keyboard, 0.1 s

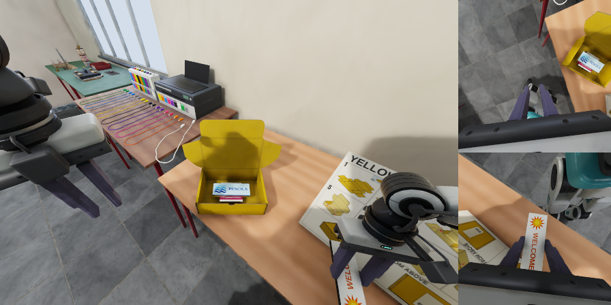R 295 474 75, -2 97 -26, -97 4 23, 53. L -240 272 151, 0 100 0, 80 0 60, 26. Base. Camera 574, 0 67 74, 100 0 0

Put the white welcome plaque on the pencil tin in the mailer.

R> a17 r5 w16 i1 e6 j1 x10
